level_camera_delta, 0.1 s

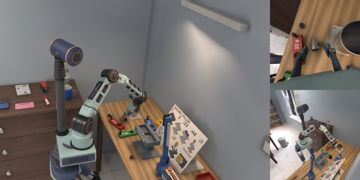R 43 1261 1850, -38 87 31, 63 0 77, 62. Base. Camera 2099, 4 48 88, 100 -9 0

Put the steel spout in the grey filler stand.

R512500489516501520500 B500500500
